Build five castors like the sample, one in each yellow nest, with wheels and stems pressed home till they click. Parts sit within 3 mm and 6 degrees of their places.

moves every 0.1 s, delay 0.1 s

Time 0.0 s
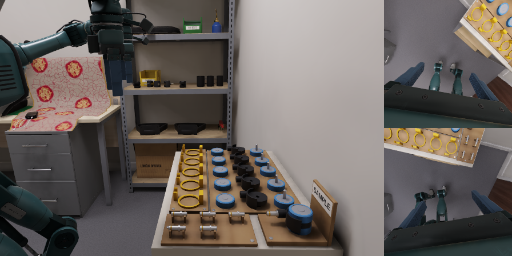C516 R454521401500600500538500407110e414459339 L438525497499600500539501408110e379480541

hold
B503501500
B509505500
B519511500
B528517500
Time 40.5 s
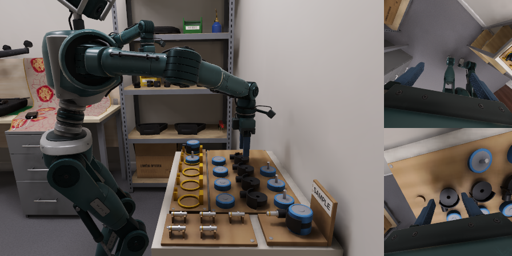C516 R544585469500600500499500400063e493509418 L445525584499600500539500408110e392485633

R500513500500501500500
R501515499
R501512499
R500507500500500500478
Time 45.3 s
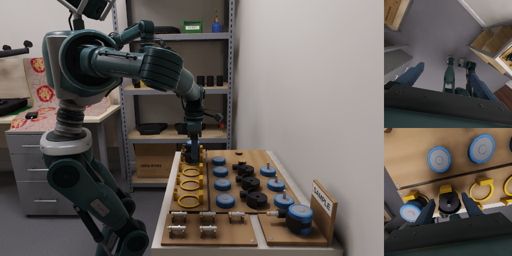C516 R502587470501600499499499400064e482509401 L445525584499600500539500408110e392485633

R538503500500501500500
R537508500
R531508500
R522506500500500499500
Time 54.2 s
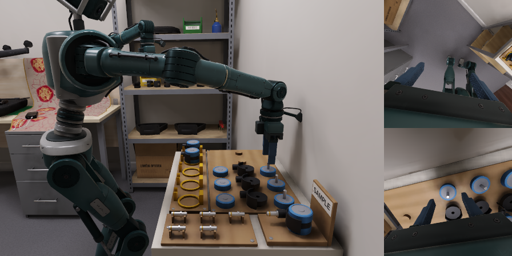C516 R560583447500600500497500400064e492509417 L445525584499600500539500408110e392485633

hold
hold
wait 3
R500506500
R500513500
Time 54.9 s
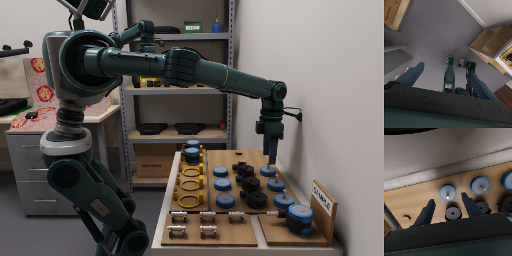C516 R560583447500600500497500400064e492509417 L445525584499600500539500408110e392485633

R500519500
R500521500
R500517500
R500511500500500500479
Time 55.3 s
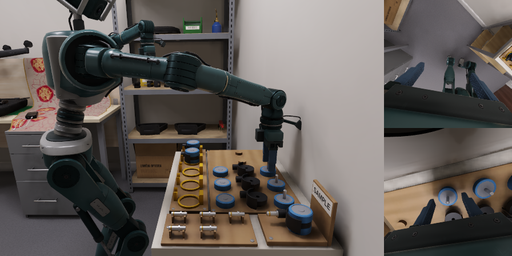C516 R560591447500600500497500400064e493513419 L445525584499600500539500408110e392485633

R500506501
hold
hold
hold
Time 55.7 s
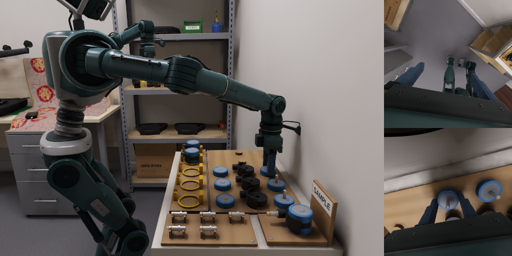C516 R560593447500600500497500400049e493514419 L445525584499600500539500408110e392485633

R500494500
R498486500500500500493
R488477500
R475474500500500500504
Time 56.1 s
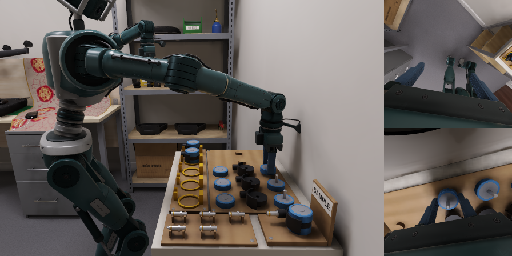C516 R559590447500600500498500400048e493513418 L446525584499600500539500408110e392485633

R460482500e480484465
R450493500
R446500500
R446501500
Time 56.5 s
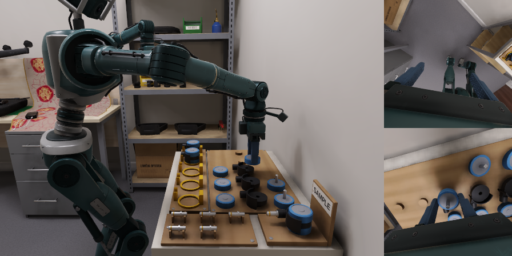C516 R544583447501600500498500400048e484507404 L445525584499600500539500408110e392485633

R446500501
R446500501
R447501500500500502500
R448501500
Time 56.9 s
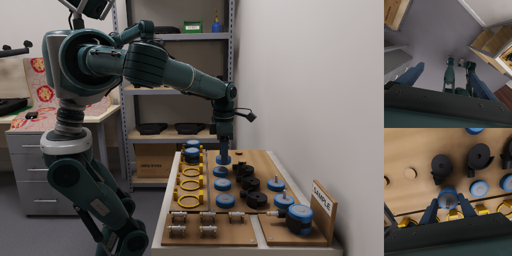C516 R521583448502600500497500400048e473506393 L445525584499600500539500408110e392485633

R456500500
R465500500
R476500500
R485500500
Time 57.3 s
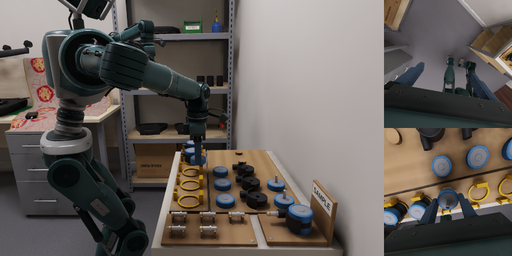C516 R502583448501600500497500400048e464506386 L445525584499600500539500408110e392485633

hold
R498500500
hold
hold
hold
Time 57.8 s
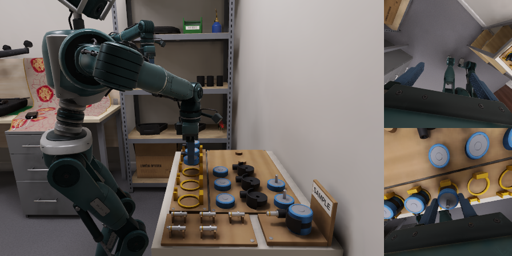C516 R498583449500600500498500400048e462506385 L445525584499600500539500408110e392485633

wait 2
R500507500e500506500
R500513500
R500517499
R500517499
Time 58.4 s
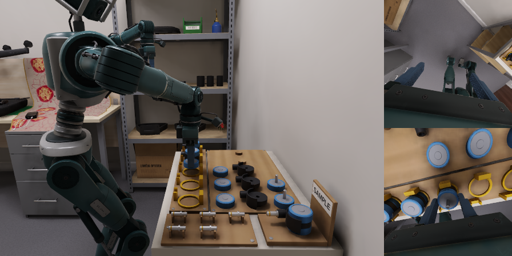C516 R498587448500600500497500400048e462508386 L445525584499600500539500408110e392486633

R500515500
R501510500
R501505500
R500502500
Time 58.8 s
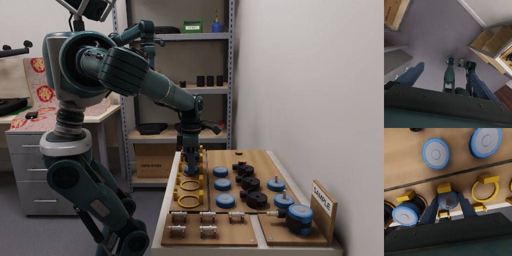C516 R498592448500600500498500400049e464509387 L445525584499600500539500408110e392486633

hold
hold
R500501500500499500510
R500501500500499500506
hold
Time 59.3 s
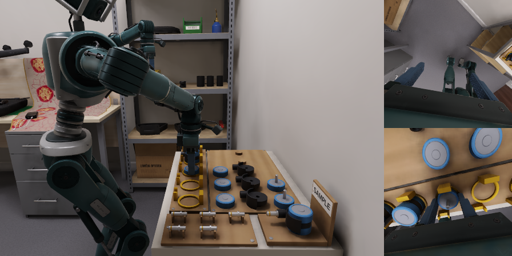C516 R498593448500600500498500400053e464509387 L445525584499600500539500408110e392486633

hold
R501496500500500500508
R502489500
R513485500
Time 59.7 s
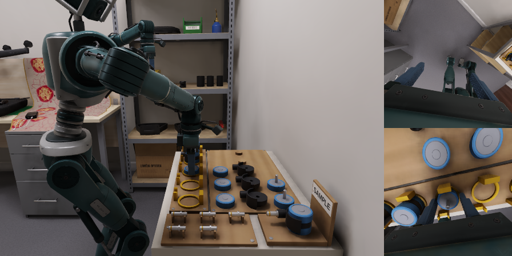C516 R498592448500600500498500400055e464509387 L445525584499600500539500408110e392486633

R531485500
R545489500
R553495501
R556498501
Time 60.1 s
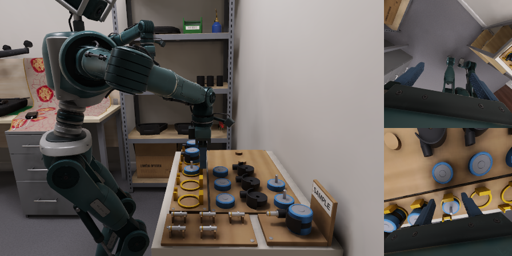C516 R510586448500600500498500400062e468508389 L445525584499600500539500408110e392486633

R556500500500500499500
R552500500e523500523
R544500500e521500523
R534499500e515500518
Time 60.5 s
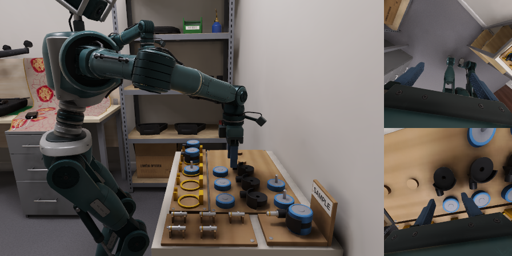C516 R533586448499600500498500400062e479509399 L446525584499600500539500408110e392486633

R521500500e511501513
R511500500
R504500500
hold
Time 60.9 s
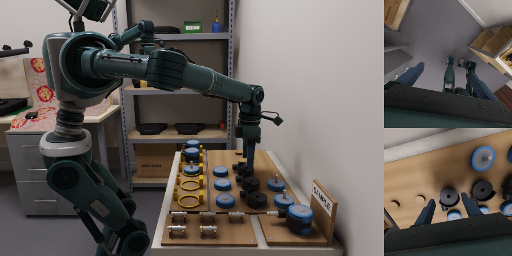C516 R543585448500600500498500400062e484510404 L445525584499600500539500408110e392486633

hold
R500501500
hold
hold
hold
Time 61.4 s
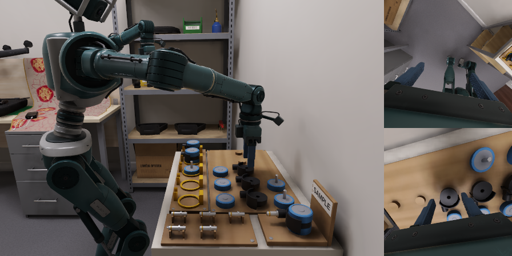C516 R544585447500600500498500400062e485510405 L445525584499600500539500408110e392486633

R500504499
R500508499
R501513499
R501515500
R500512500
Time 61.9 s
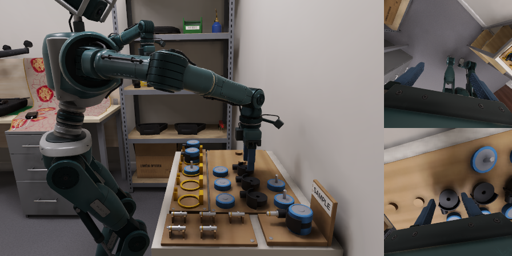C516 R544589447500600500498500400062e485511405 L445525584499600500539500408110e392486633

R500507499500501500478
R500504499
R500502500500500500500
hold
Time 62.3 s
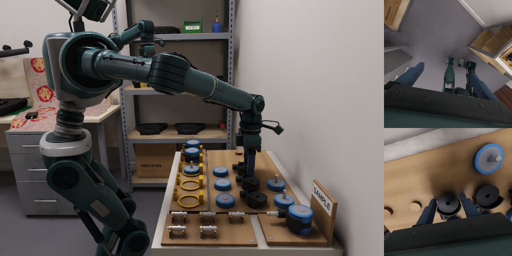C516 R544593447500600500498500400052e485512406 L445525584499600500539500408110e392486633

hold
hold
hold
R500494500500500500490
R499486500
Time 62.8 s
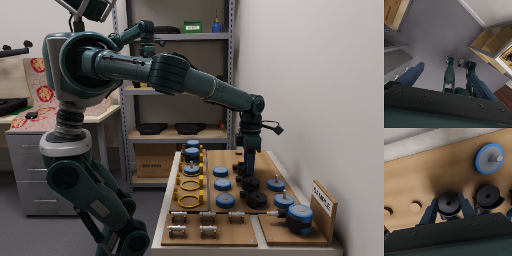C516 R544592447500600500498500400048e485512406 L445525584499600500539500408110e392486633

R495474500
R487467500
R471474500
R457487501
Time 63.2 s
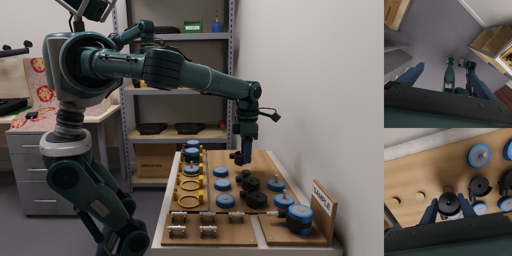C516 R538580447500600500498500400048e480508400 L445525584499600500539500408110e392486633

R450495500
R448498500
R448500500
R450501500
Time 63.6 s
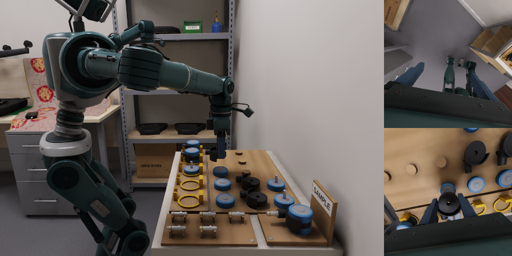C516 R518579448501600500498500400048e472508392 L445525584499600500539500408110e392486633

R458501500
R467500500
R477500500
R486500500
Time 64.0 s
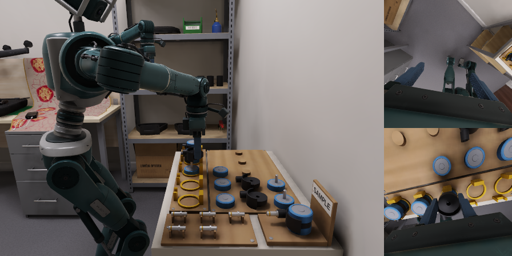C516 R502579448501600500498500400048e463508386 L445525584499600500539500408110e392486633

R494500500
hold
hold
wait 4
R500507500500499501500
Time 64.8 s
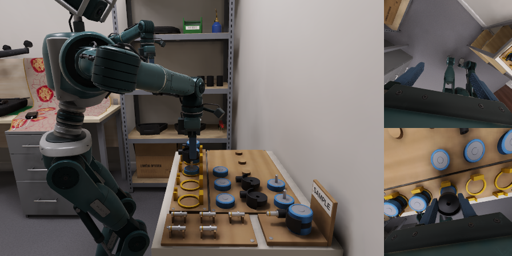C516 R499579448501600500498500400048e461508385 L445525584499600500539500408110e392486633

R500514500
R500519500500499500500
R500520500
R500517500
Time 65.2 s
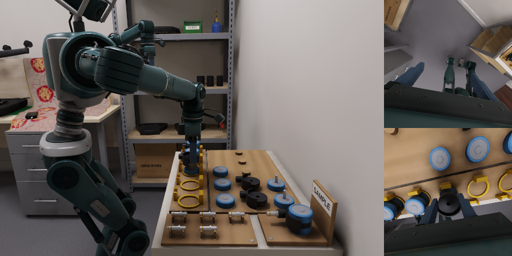C516 R499584448500600500499500400048e462508386 L445525584499600500539500408110e392486633

R500513500
R500507500
hold
hold
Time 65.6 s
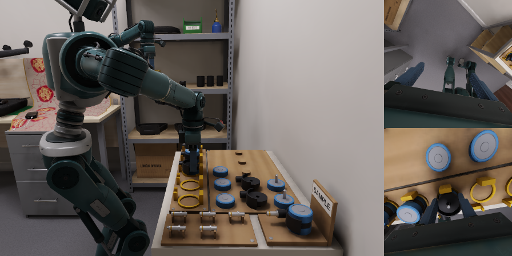C516 R499590448500600500499500400048e464509387 L445525584499600500539500408110e392486633

R500501500500500500510
R500501500500500500506
hold
hold
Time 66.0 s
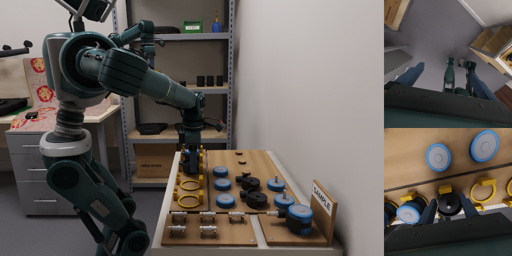C516 R499590448500600500499500400054e464509387 L445525584499600500539500408110e392486633

R500499500500500500510
R501494500
R504490500
R515489500
R527491500500501500500e511497506
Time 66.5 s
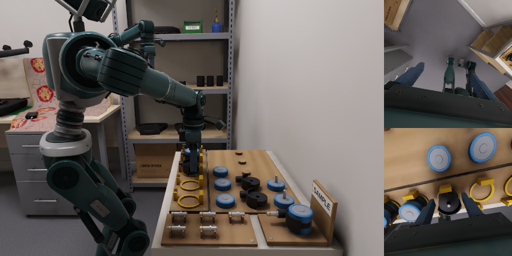C516 R500588448500600500499500400064e464509386 L445525584499600500539500408110e392486633

R535499500e518497512
R539506500
R534508500
R527507500500501499500
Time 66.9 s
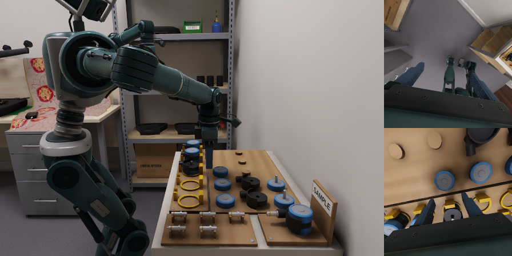C516 R514587448499600500499500400064e470508391 L445525584499600500539500408110e392486633

R518505500
R511502500
R505501500
hold
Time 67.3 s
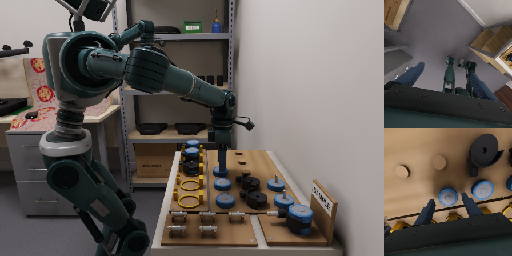C516 R523589448500600500498500400064e475509394 L445525584499600500539500408110e392486633

hold
hold
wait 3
R500505500
R500511500
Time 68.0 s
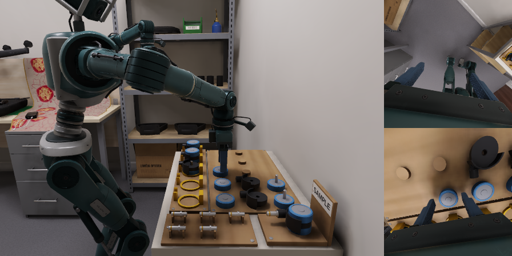C516 R523589448500600500498500400064e475509394 L445525584499600500539500408110e392486633

R500512500
R500509499500500500473
R500505499
hold
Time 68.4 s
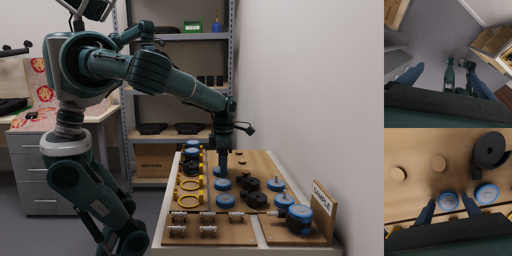C516 R523594448500600500498500400063e476510395 L445525584499600500539500408110e392486633

hold
hold
hold
hold
R500494500
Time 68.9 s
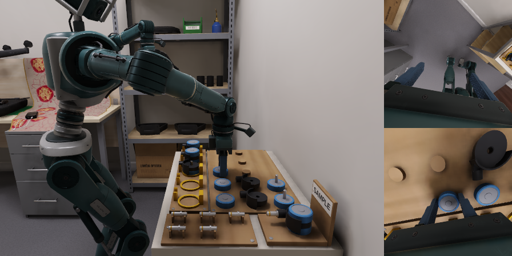C516 R523594448500600500498500400049e476510395 L445525584499600500539500408110e392486633

R499486501
R494474501
R486466500
R471474500
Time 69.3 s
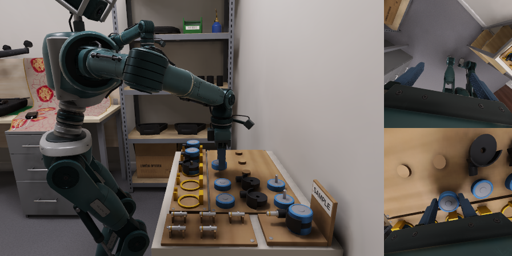C516 R520584448500600500498500400049e472508392 L446525584499600500539500408110e392486633

R458487500500499501500
R458496500
R464500500
R476501500
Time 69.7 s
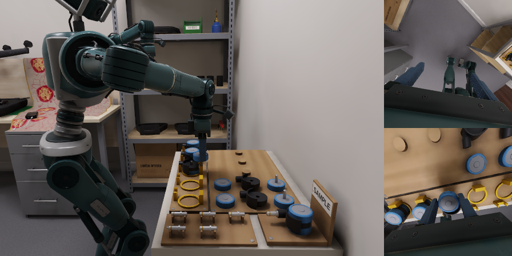C516 R505581448500600500498500400049e465507387 L445525584499600500539500408110e392486633

R486500500
R493500500
hold
hold
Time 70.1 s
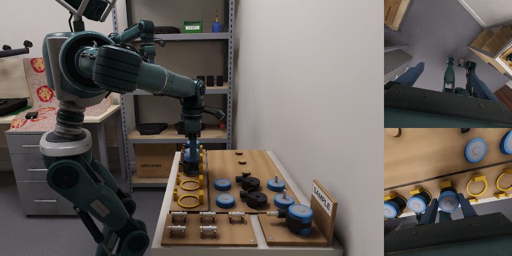C516 R499581448500600500498500400049e461507385 L445525584499600500539500408110e392486633

hold
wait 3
R500505500
R500510500
R500512500
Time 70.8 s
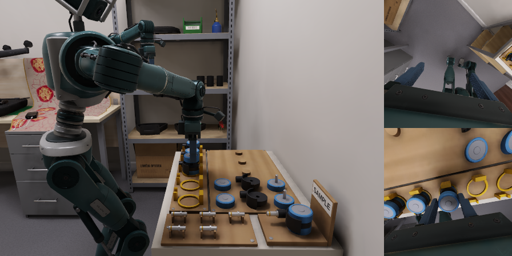C516 R499582448500600500499500400049e462508385 L445525584499600500539500408110e392486633

R500510500
R500506500
hold
hold
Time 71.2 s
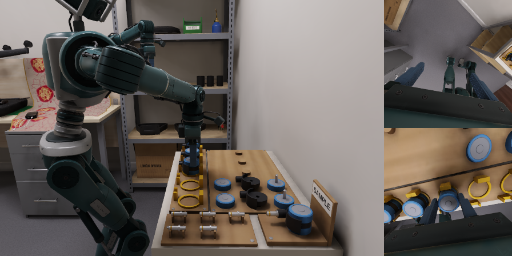C516 R499585448500600500498500400049e463508386 L445525584499600500539500408110e392486633

hold
R500507500
R500511500
R500514500
R500516500
R499516499
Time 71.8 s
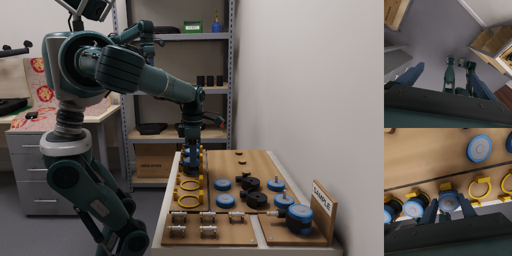C516 R499586448500600499499499400049e463508386 L445525584500600500539500408110e392486633

R500514500500501500500
R500508500
R500502500
R500498500
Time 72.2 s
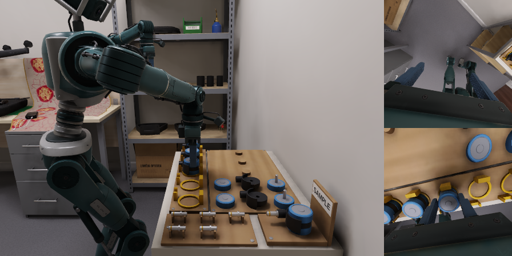C516 R499586448500600499498499400049e463508386 L445525584499600500539500408110e392486633

R500496500
R500495500
hold
hold
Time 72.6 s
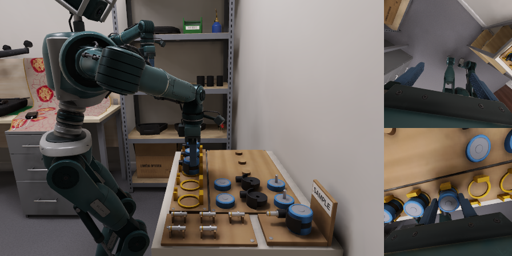C516 R499584448500600499498499400049e462508386 L445525584499600500539500408110e392486633

hold
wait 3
R500503500
R500506500500500500510
R500504500500500500506
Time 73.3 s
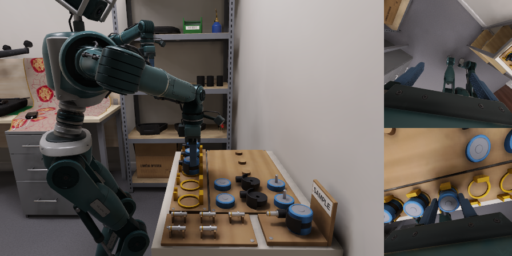C516 R499585448500600499498499400049e463508386 L445525584499600500539500408110e392486633

R500501500
hold
R500500500500500500509
R500496500
R500491500
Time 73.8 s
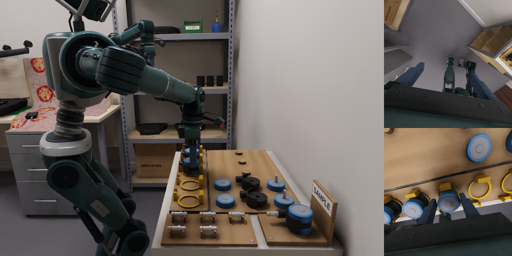C516 R499586448500600499498499400059e463508386 L445525584499600500539500408110e392486633

R500486500
R500484500
R500487500
R500492500
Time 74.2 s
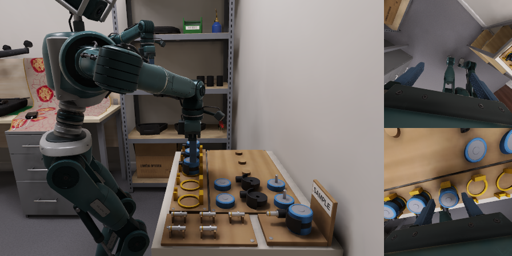C516 R499580448500600499498499400064e461507385 L445525584499600500539500408110e392486633

R500496500
hold
hold
B499499500
